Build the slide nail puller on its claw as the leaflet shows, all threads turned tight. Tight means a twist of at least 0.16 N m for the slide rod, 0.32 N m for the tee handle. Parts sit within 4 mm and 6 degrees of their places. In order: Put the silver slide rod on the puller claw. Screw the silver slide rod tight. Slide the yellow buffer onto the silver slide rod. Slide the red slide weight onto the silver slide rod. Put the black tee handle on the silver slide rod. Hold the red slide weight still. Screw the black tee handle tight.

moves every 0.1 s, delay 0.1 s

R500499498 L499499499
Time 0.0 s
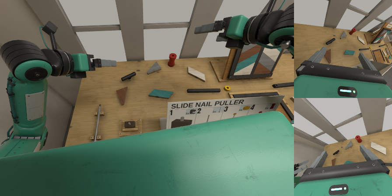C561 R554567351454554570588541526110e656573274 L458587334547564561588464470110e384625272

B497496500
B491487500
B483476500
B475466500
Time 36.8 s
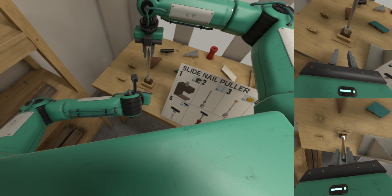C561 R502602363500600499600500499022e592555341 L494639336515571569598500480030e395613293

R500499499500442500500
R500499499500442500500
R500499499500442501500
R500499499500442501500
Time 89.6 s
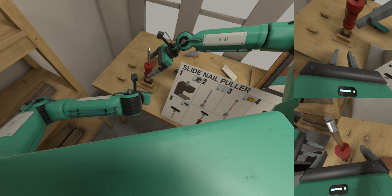C561 R503620363428569498497500600110e622554326 L494638336515571569598500480030e395613294

R540490516500511500500
R535483531500518500500
R526478544500524499500e506478493
R520479551500526499500e497475501
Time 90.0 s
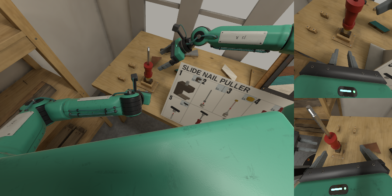C561 R518615374429569513519501598110e631552318 L494638336514571569598500480030e394613294

R517481554501527499500e491476506
R516485556501527499500e483476512
R515490557501527500500e477476516
R514497558501527499500e474485519
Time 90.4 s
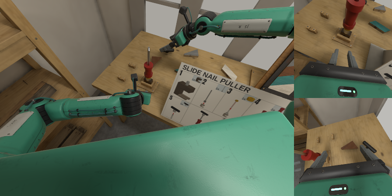C561 R526608398441570540556501583110e628541319 L494638336514571569598500480030e395613294

R512504557500527499500e473501522
R510516553500527499500
R510528546501527499500
R507539532501526499500
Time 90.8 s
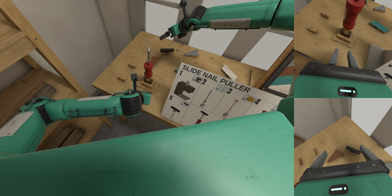C561 R532613422461571559584501554110e617540328 L494638336514571569598500480030e395613294

R506548517501526499500
R506551501501526499500
R505548490501525499500e482536510 Le500500500
R503538485501520499500e483527508
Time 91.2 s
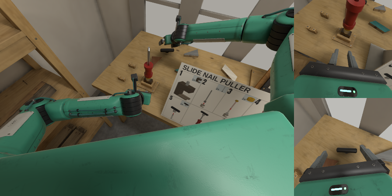C561 R535633428488571570598500518110e608554335 L494638335514571569598500480030e395613293

R501525486501513500500
R501512492501507500500
hold
hold
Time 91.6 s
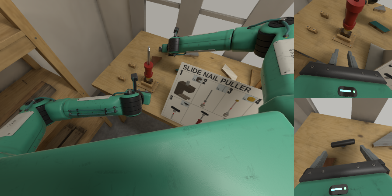C561 R536642425500570572600500500110e604562336 L494638335515571569598500480030e395613294

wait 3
R500500499
hold
hold
R499499500
R500502507500499500500
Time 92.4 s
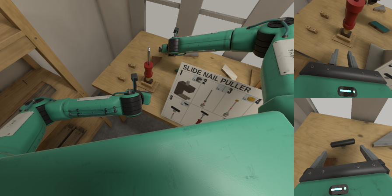C561 R536643425500570572600499501110e604562337 L494638335515571569598500480030e395613294

R500507515
R501513520
R500517520
R499517517e480511506
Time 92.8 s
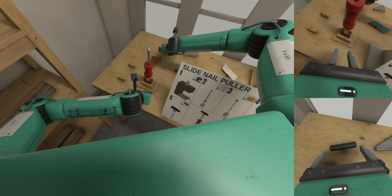C561 R537647431499570571600499501110e600565338 L494638336514571569598500480030e395613294

R499512513
R500505507
hold
R500498499
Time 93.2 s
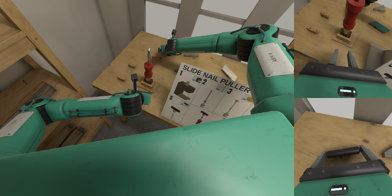C561 R536653437499570571600499501110e594569340 L494638335515571569598500480030e395613293

hold
hold
R500499499500500500460
R500499499500500500460
R500499498500500500460
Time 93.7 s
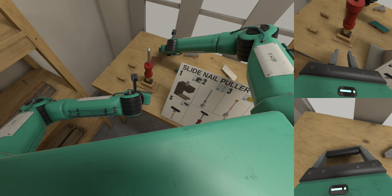C561 R536653437499570571600500501100e594569340 L494638335515571569598500480030e395613293

R500498498500500500490
R499492499500500500490
R499482499500500500490
R498469495
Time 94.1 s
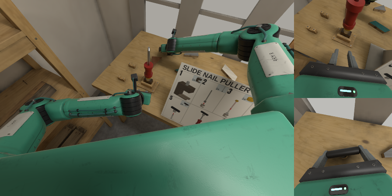C561 R536651437499570571600500502100e594568339 L494638335515571569598500480030e395613293

R495458487500502500500e509476499
R492451481501504500500e510474498
R489451476500504500500e510474497
R487452472500504500500e507474497
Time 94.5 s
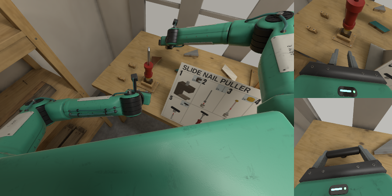C561 R534633431502570572600500498100e600559338 L494638335515571569598500480030e395613293

R487453470500505500500e505474497
R486454468500505500500
R485456467500504500500
R484458465500504500500
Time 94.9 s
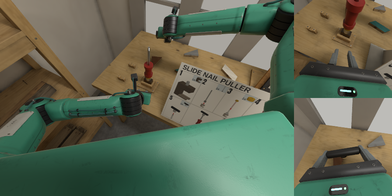C561 R529613418506569572600500492100e603547337 L494638335515571569598500480030e395613293

R484459463500504500500e495478499
R483461461499505500500e492477500
R481462460499505500500e489479501
R481464459500504500500e488480501
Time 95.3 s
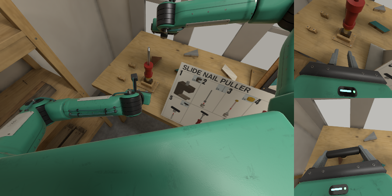C561 R522596402510570571599501485100e603538335 L494638336515571569598500480030e395613294

R481466458500504500500e485480501
R480469456500505500500e482479502
R479471454500505499500
R477475453500504499500
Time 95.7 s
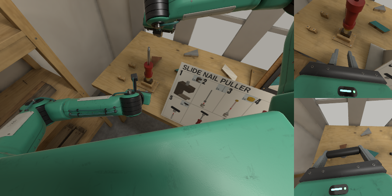C561 R514582383515569571598501479100e598528335 L494638336515571569598500480030e395613294

R476480451500504500500
R477487451500504500500e467484504
R477497452500504500500e461473500
R480507460500504500500e461470496
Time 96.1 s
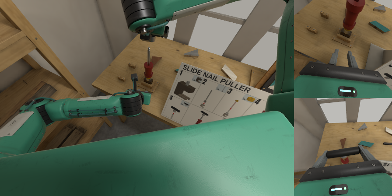C561 R505575363519569570596500474100e586521337 L494638336515571569598500480030e395613294

R487516473499503500500e469483498
R493516486499502500500e482497502
hold
R501501498
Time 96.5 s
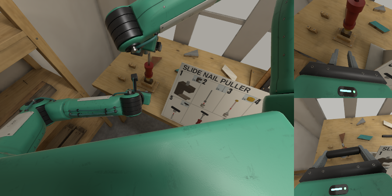C561 R500581353522569569595500470100e574513336 L495638336515571569598499480030e396613294

hold
hold
hold
hold
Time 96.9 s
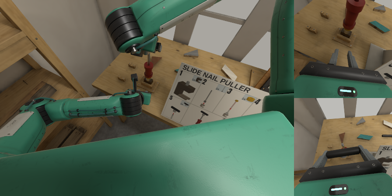C561 R500581353522569569595500470100e573513336 L494638336515571569598500480030e395613294

hold
R500499499
hold
R501500503
R503501510
R505502517500501500500
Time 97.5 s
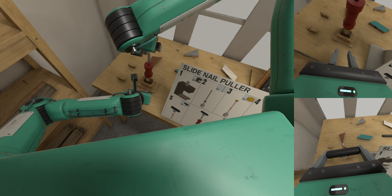C561 R500581354522569569595500470100e573513336 L494638336515571569598500480030e395613294

R507502522
R507502521
R505502516
R503502509
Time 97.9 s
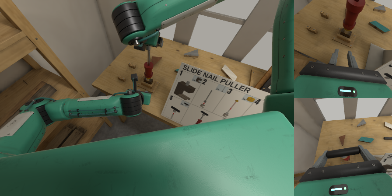C561 R502582363522570568595500469100e578516337 L494638336515571569598500480030e395613293

hold
hold
hold
hold
hold
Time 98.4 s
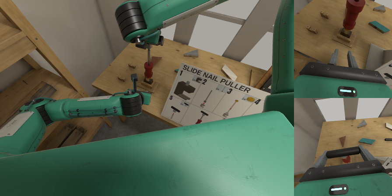C561 R503583365522569568595500469100e579517337 L494638336515571569598500480030e395613293

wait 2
R500500498
R500502498
R500503499
R500502499
R500502499
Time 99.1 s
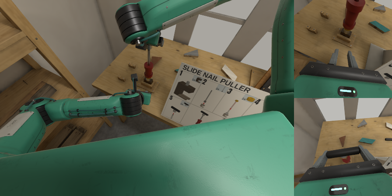C561 R503584365522569568595500469100e578517337 L494638336515571569598500480030e395613294

R500503499
R500503499
R500503499
R500502499
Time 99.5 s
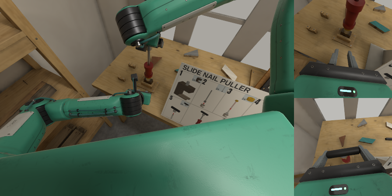C561 R503586365522570568595500469100e578518338 L494638336515571569598500480030e395613294

R500499499
hold
hold
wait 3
R500499499501500501511 L500499499500500500540
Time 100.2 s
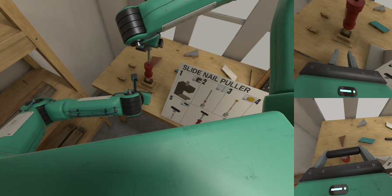C561 R503586365523570568595499469100e578518338 L494638336515571569598500480030e395613294

R499499499 L500499499500500500540
L500499499500500500533
R500499499
hold
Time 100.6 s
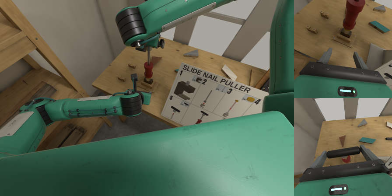C561 R503586365522569569595500469110e578518338 L494638336515571569598499480076e395613294

hold
R500499499499501500500 L500499500501500500500
R500499499497500501500 L502497504504501499500
R500499498493500503500 L503495509507501498500
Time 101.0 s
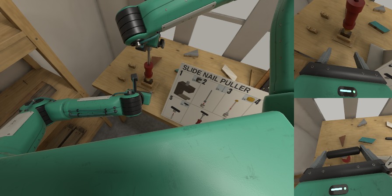C561 R503586365522570568595500468110e578518338 L495638336515570570598500480076e395613294

R500500498489500504500 L504492515510501497500
R500500498486500505500 L505489520513502496500
R500499497484500506500 L506487522515503496500
R499499497483500506500 L507487523517503496500
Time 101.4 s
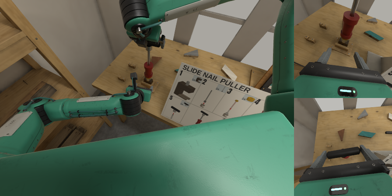C561 R503586365517582554595501468110e583521338 L496635344520556580597499477076e394613293

R499499497483500506500 L508487524517502495500
R499499497483500506500 L508488523517502495500
R500498497483500506500 L508489523517503495500
R500498497483499506500 L508490523517503495500
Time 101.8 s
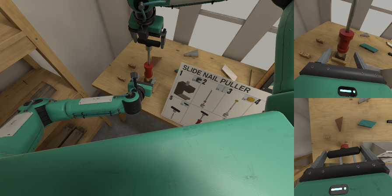C561 R502586364509595530595501468110e589525338 L500629355526533591596499473076e394613293

R499497497484499506500 L508491522516503496500
R499498497485500505500 L507493519515502496500
R500498497487500504500e503507501 L505495515512502497500
R499498497491500503500 L504496510509502498500
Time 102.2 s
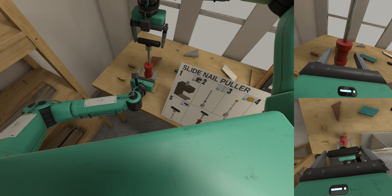C561 R502585363501600507595501469110e592530338 L503627364531510595595500469076e396616292

R499498498496500502500 L502497505
hold
R500499498
hold
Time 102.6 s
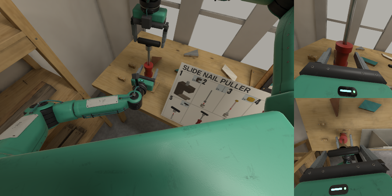C561 R502585363499600501595501469110e593531338 L504626367532504595595500468076e397617291

L500499499
hold
L500499499501500500460
L500500499501500500460
R499499496 L499502499500500499460
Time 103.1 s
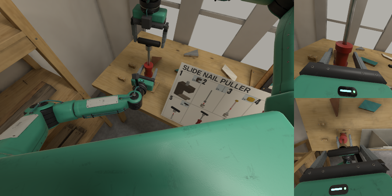C561 R502585363499600501595501469110e593531338 L504626367532503595595501468057e397617291

R494499481 L499502500500500499460
R492499469 L500502500500500500464
R507499478500496500500 L500502499
R524500498499491500500
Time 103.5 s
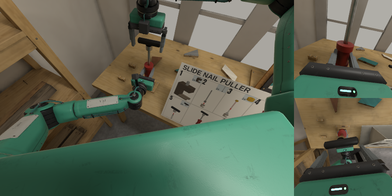C561 R501585355499600501595501470110e593530338 L504626367532503595595500468035e397617291

R522501522499489500500
R512501537499489500500
R516500539500489500500
R527500532501490500500
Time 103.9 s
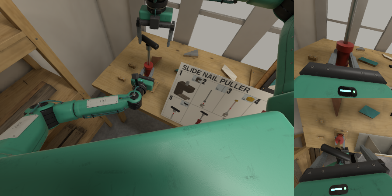C561 R509585365499600500599501486110e597533337 L503626367532503595595500468035e397617291

R537499517501490500500
R539499501500490500500e528503487
R532499484500489500500e528500485
R521499472500489500500
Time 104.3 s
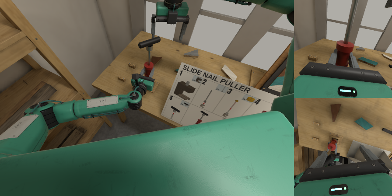C561 R524585371498600500600502502110e607535333 L503626367532503595595500468035e397617291

R504499467500489499500
R487499468500489499500
R472499477500489500500
R463499489499489500500
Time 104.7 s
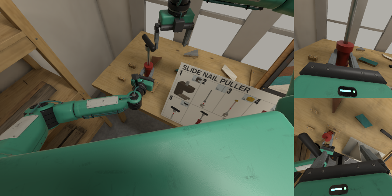C561 R523586358499600501598501519110e613535330 L503626367532502595595500468035e396617291

R460499506499489500500
R462500522500489500500
R474500534500489500500
R489500541500489501500
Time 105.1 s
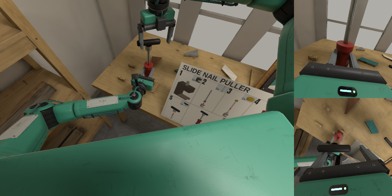C561 R508586363500600499594501535110e599535337 L503626367532503595595500468035e397617291

R507500541501489501500e491503504
R521500535501490501500
R532499521501490501500
R537499506501490500500
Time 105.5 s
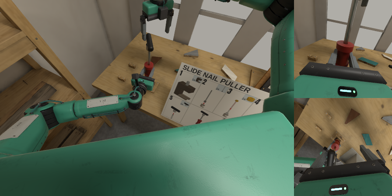C561 R512586379499600499586502550110e595536339 L504626367532503595595500468035e397617291

R533499489501490500500
R523499475500489500500
R507499467500489500500
R490499465500489500500
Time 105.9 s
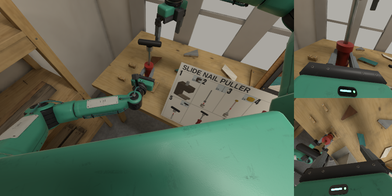C561 R524586374498600500577502564110e607538334 L503626367532502595595501468035e397617291

R474499472499489499500
R463499482499488499500e471494513
R457500498499488500500
R458500514500489500500
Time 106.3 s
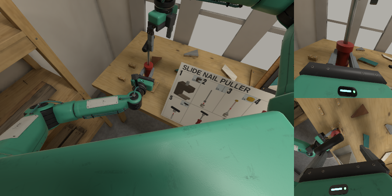C561 R512586364499600499565501576110e603537336 L503626367532502595595500468035e397617291

R467500529500489501500
R480500538500490501500
R499500540500490501500
R514500536501490500500
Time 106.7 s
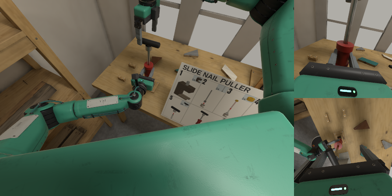C561 R500586378499600498551502586110e587537341 L503626367532502595595500468035e397617291

R527500524501490500500
R533500509501489500500
R532499491501489500500
R526499477501489500500
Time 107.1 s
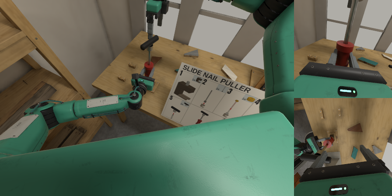C561 R511586386499600498537502593110e591539341 L504626367532503595595500468035e397617291

R511498466500489500500
R494499462499489500500e509498496
R477499466499489500500
R464499475499489500500
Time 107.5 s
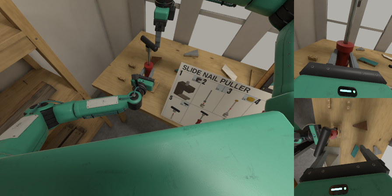C561 R514586372499600499521501598110e600539337 L503626367532502595595500468035e396617291

R456499490499489500500
R455500506500489500500
R463500521500489500500
R475500532500489500500
